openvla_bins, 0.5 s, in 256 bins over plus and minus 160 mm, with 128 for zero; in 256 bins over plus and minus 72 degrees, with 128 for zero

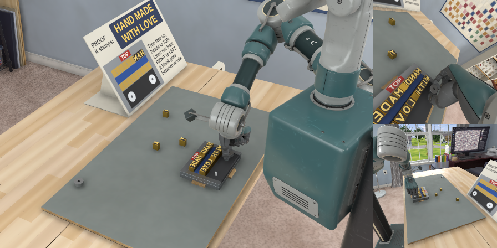R 121 79 1330, 1 80 61, 33 -57 75, 15, tips 14 25 124, 15 67 126, 7 43 71, -9 40 63, -21 39 56. Camera 885, 0 -82 -58

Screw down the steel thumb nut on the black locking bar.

128 128 127 128 90 101 0 129 132 128 128 124 128 128 128 130 127 128 130 128 128 132
